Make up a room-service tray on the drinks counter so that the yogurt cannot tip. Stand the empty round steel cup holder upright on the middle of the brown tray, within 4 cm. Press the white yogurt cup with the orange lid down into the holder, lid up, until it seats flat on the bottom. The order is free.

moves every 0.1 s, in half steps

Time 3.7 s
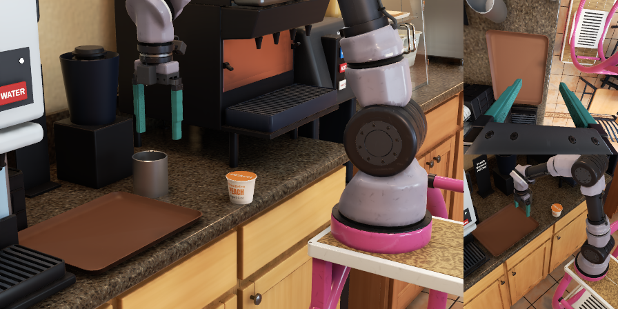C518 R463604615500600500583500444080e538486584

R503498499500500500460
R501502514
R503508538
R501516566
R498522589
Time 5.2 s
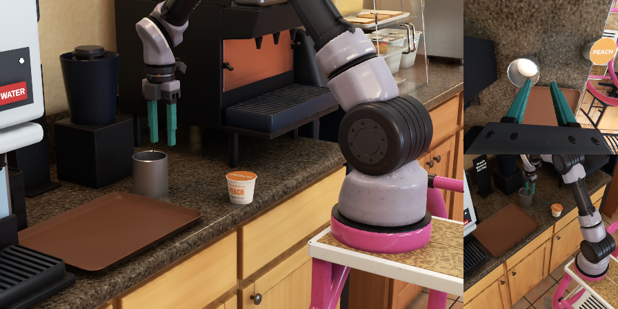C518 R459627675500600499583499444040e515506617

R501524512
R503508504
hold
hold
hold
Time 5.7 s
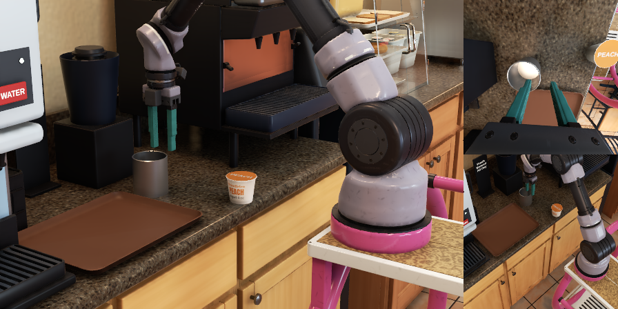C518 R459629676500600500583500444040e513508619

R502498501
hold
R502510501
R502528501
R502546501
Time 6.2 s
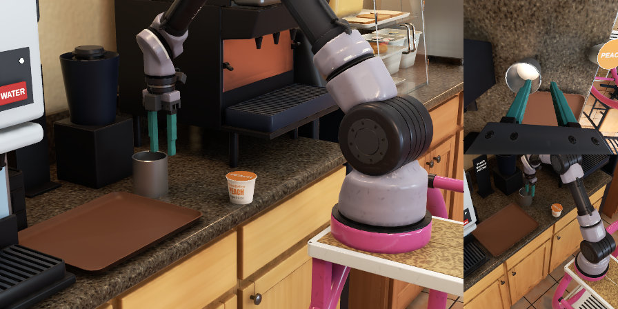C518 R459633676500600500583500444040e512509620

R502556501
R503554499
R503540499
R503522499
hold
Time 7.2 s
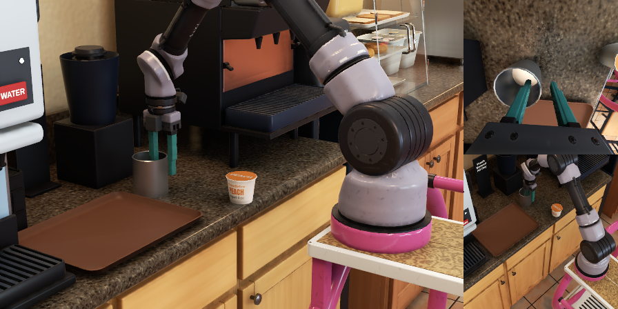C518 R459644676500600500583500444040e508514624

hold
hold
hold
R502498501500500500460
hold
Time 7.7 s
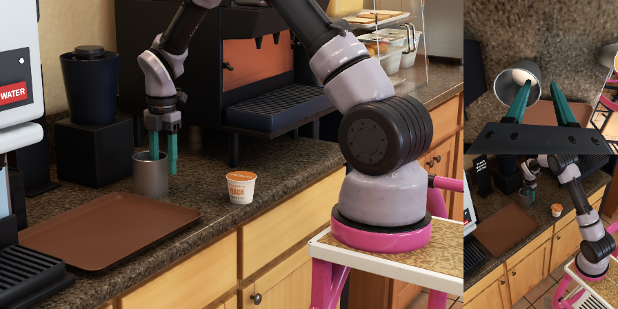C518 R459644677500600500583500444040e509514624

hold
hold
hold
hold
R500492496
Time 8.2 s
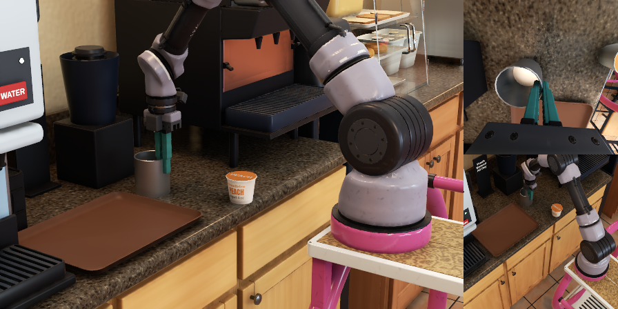C518 R459644677500600500583500444006e509514624

R499474486500498500500
R494456472500494500500
R486444445501486503500
R478446416499480502500
R473456397500474500500
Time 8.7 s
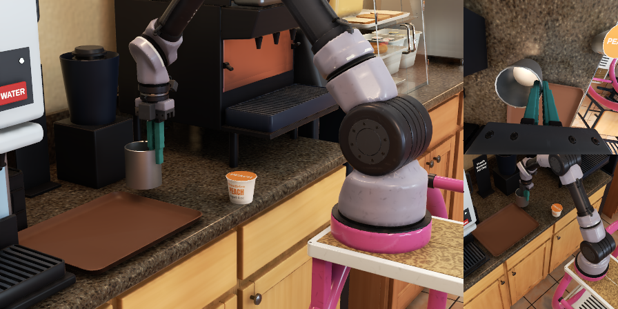C518 R455633663500600500589500454006e512507616

R470468389500472500500
R472478386500470500500
R474486387500470500500
R475496385500472500500
R475506389499476502500
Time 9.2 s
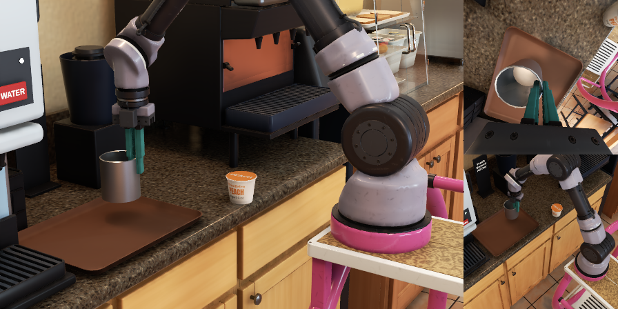C518 R447630633501600500598499478006e512501603

R477522402499482502500
R482532423499490502500
R490534450
R497528476
R500514491
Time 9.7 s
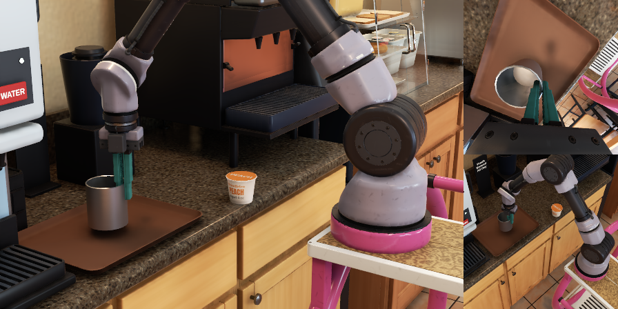C518 R444639618500600500599500485006e507503597

hold
hold
hold
hold
R504504502
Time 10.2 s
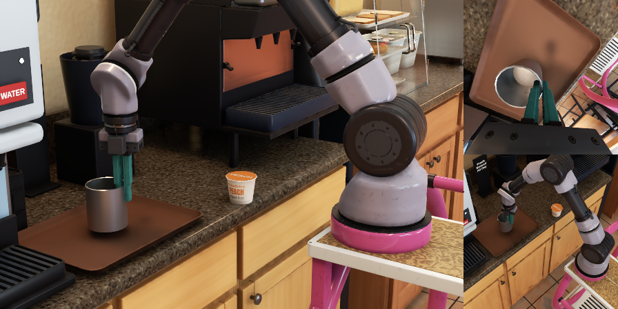C518 R444639618500600500599500485006e506503597

R504512502
R502516501
R502512501
R503506499
hold
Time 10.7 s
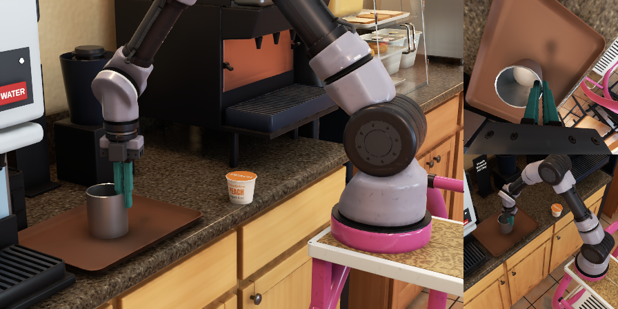C518 R444643618500600500599500484006e504505598

hold
R503498499500500500540
R502500501500500500540
R502500501500500500540
R502500501500500500540
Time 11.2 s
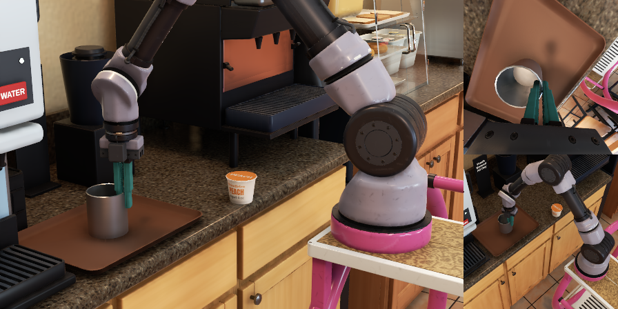C518 R444643618500600500599500484021e504505598

R503498499500500500540
R503498499500500500540
R503496499500500500535
hold
hold
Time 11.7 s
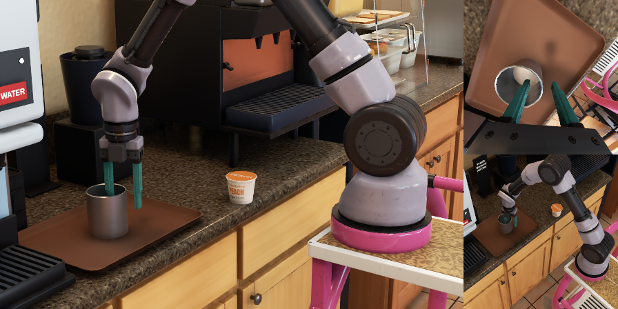C518 R444643618500600500599500484048e504505598

hold
hold
hold
R504494502
R507476504
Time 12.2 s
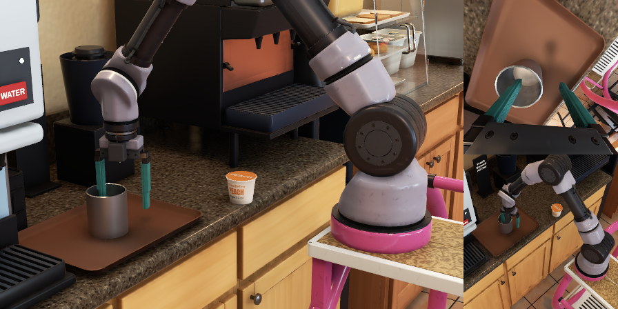C518 R444642619500600500599500484080e504505598

R515456510
R536438526
R556432543
R574440557
R582458563
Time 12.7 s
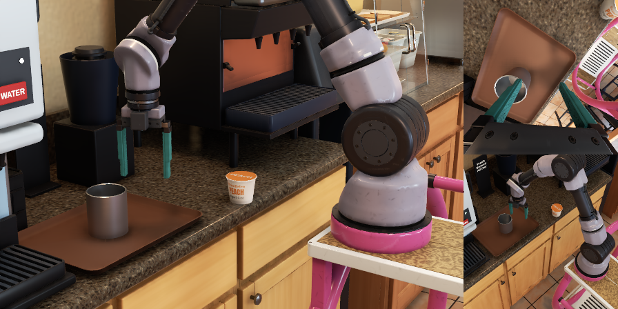C518 R456628628500600500599500484080e518497598

R587472571
R589482572
R592488573
R591494573
R590498574
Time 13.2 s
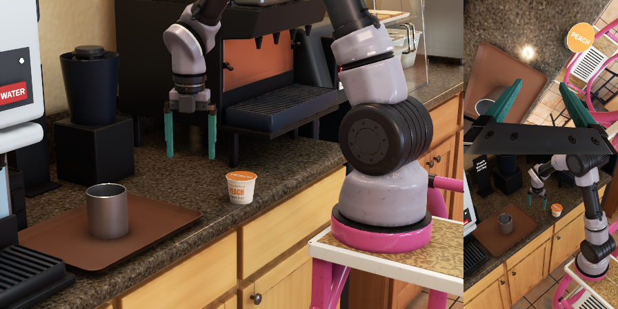C518 R479625647500600500599500484080e531492602

R590502574
R591506573
R589514572
R578528562
R563538549
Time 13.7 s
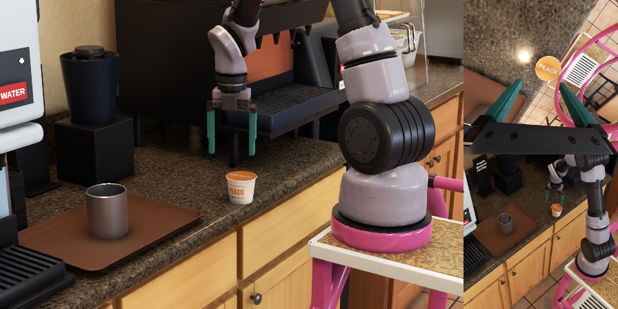C518 R500630665500600500599500484080e538493611

R539538529
R519530515
R507518504
hold
R503498499
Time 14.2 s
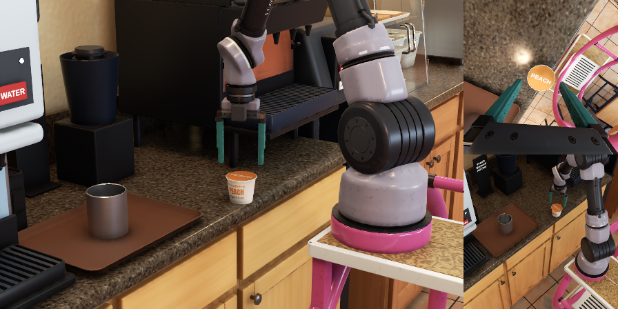C518 R504635668500600500599500484080e537495617

hold
hold
R504512500
R504526500
R504532500
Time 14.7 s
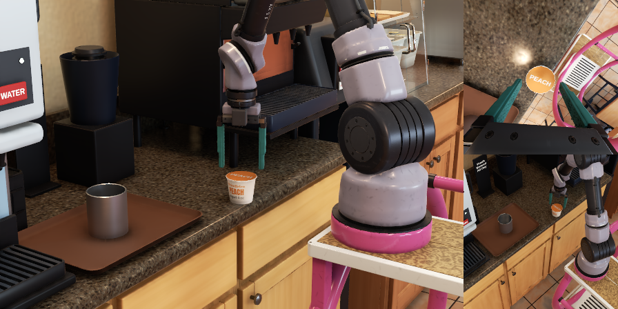C518 R504639668500600500599500484080e536497618

R504530502
R504526500
R503520499
R501510498
hold
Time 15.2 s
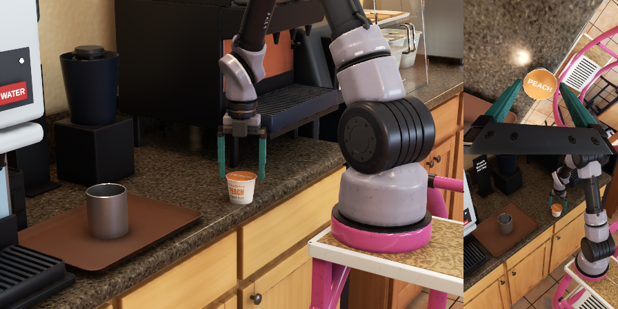C518 R505644668500600500599500484080e533499622

hold
hold
R502498501500500500486
hold
hold
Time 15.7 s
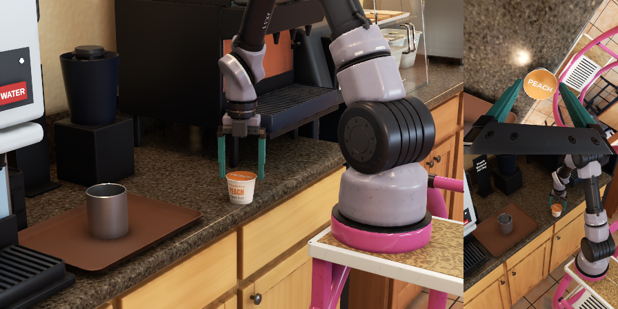C518 R505644668500600500599500484071e533500622

hold
hold
hold
R497488496500500500493
R490470493500500500504
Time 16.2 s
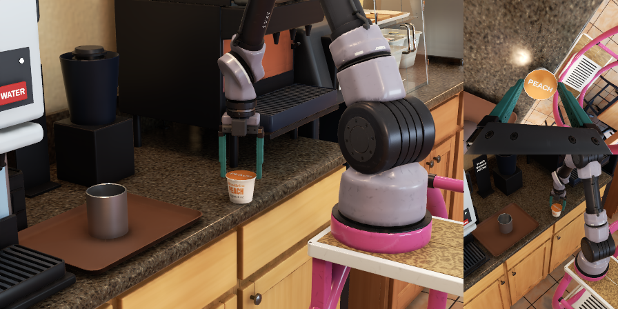C518 R504643668500600500599500484071e533499622

R474452484
R452440470
R433440460
R421446452
R419452448
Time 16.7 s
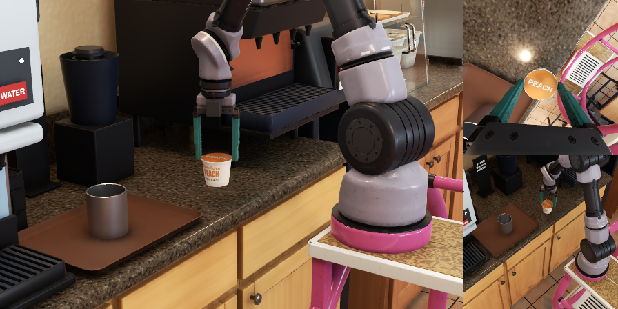C518 R488629658501600500599499484071e533494610

R416454445
R416456445499500502500
R417458443
R418460441
R418462441
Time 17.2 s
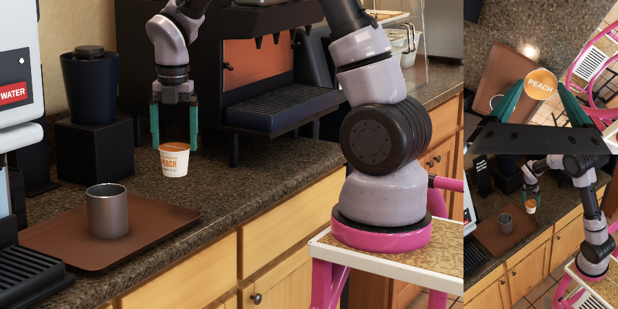C518 R466619644500600500599500484071e528493601

R418464441
R417466438
R415472437
R415482437
R422500441
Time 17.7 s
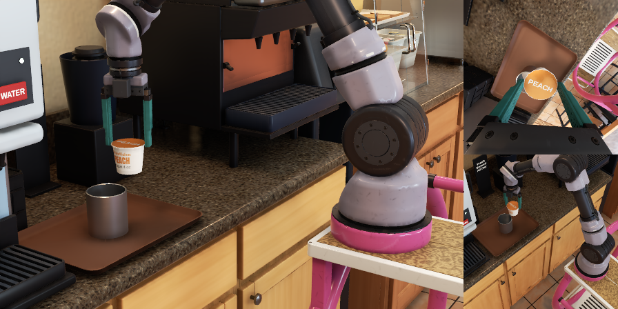C518 R443613628500600500599500484071e519495596

R434516449e455524499
R455526465
R474528480
R489520490
hold
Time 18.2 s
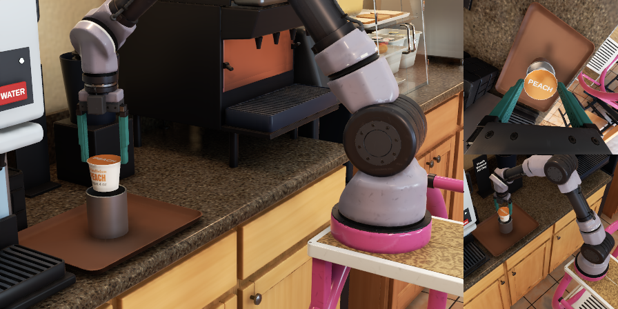C518 R434620621500600500599500484071e511500596

hold
R504496500
hold
hold
hold
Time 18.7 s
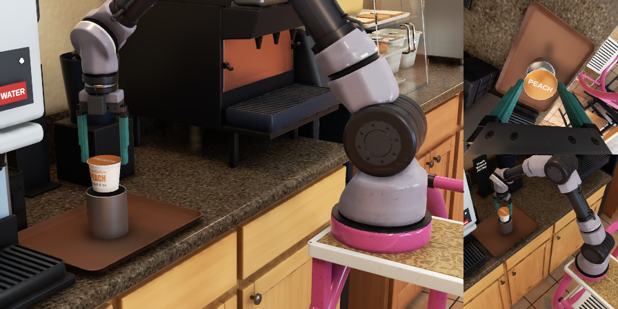C518 R434620621500600500599500484071e511500596

R504512502
R504528502
R504544502
R504548500
R503540499
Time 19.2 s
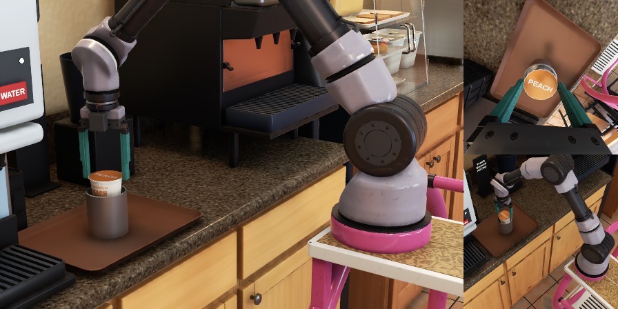C518 R435629621500600500599500484071e507503597

R503528499
R502520501
R502516501
hold
hold
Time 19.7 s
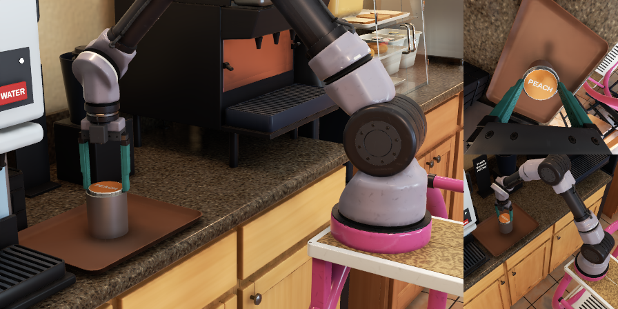C518 R434634621500600500599500484071e504505598

R503498499
hold
R503498499500500500510
hold
hold
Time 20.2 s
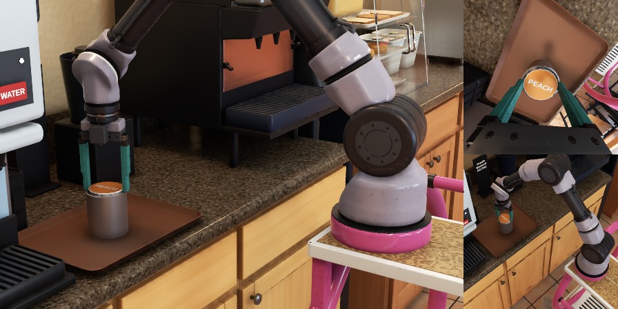C518 R434634621500600500599500484080e504505598

hold
hold
hold
hold
R504498502500500500460
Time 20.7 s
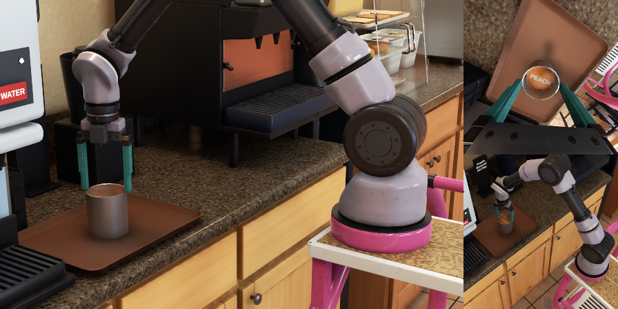C518 R434634621500600500599500484080e504505598

R504498502500500500460
R502498501500500500460
hold
R503496499500500500480
hold
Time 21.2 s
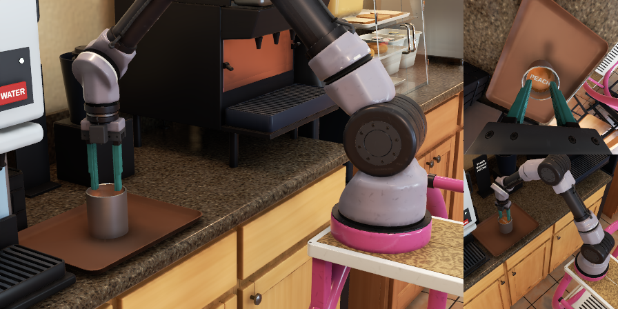C518 R435634621500600500599500484030e504505598

hold
hold
R503506499
R503518499
R503528499
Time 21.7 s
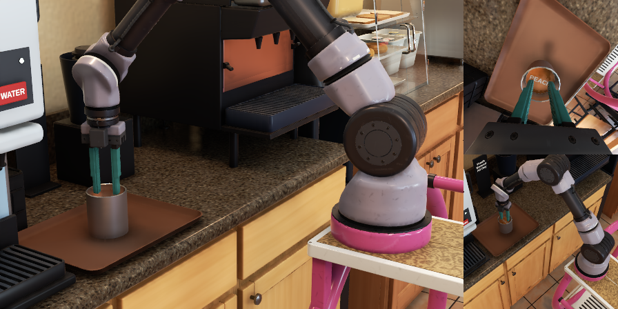C518 R435637621500600500599500484030e503506599

R503528499
R503522499
R503516499
R503510499
hold
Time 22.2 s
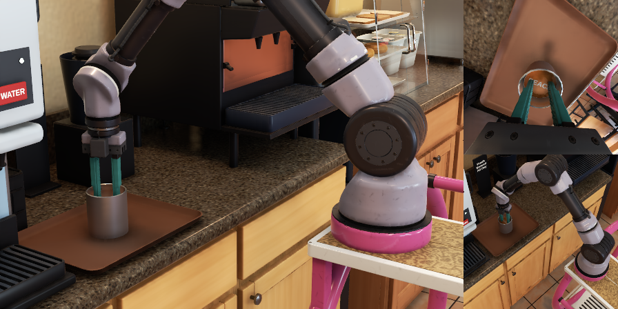C518 R435641621500600500599500484030e500508599

R502498501
R502484501
R502466501
R503450499
R504452500
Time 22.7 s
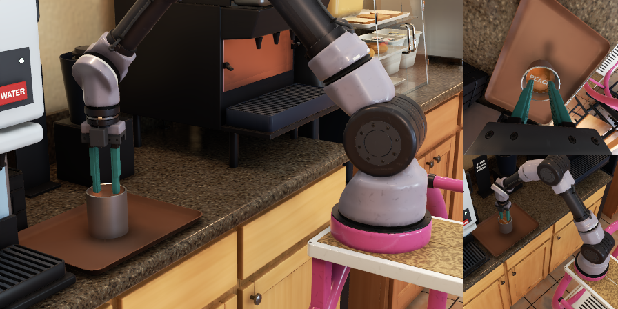C518 R435634621500600500599500484030e503506598

R504462502
R502478501
hold
hold
R502496501
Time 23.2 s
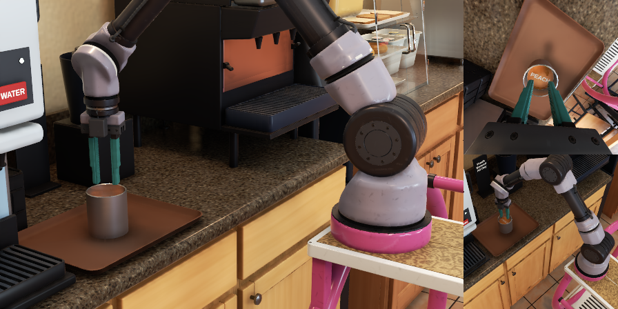C518 R435631621500600500599500484030e505504598

hold
R504488500500500500540
R504474500500500500540
R511454497500500500540
R522438493500500500538
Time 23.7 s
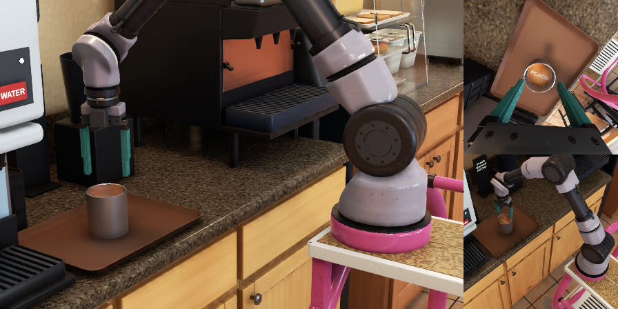C518 R436624620500600500599500484070e508502597

R532436490
R539446486
R537460486
R528472490
R519484494
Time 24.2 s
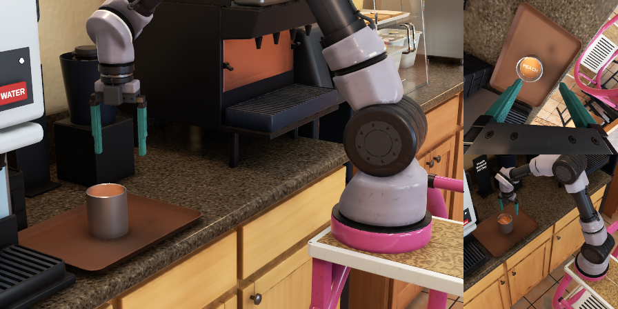C518 R443614618500600500599500484080e519495592

R510492498
hold
hold
hold
hold
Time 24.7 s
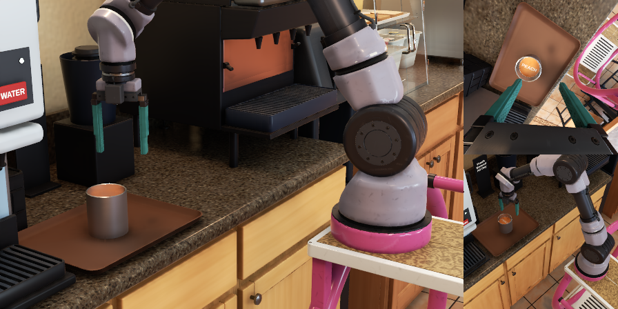C518 R444613618500600500599500484080e520494592

hold
hold
hold
hold
hold
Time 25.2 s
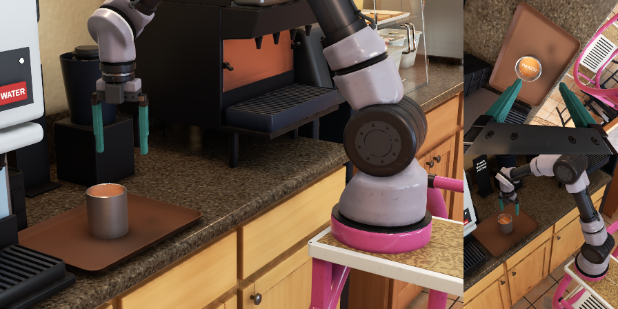C518 R444613617500600500599500484080e520494592

hold
hold
hold
hold
hold
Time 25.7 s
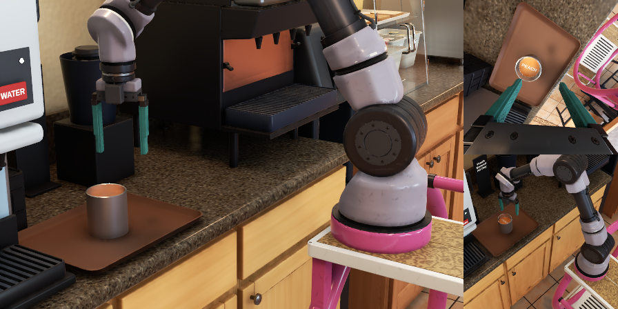C518 R444613617500600500599500484080e520494592

done
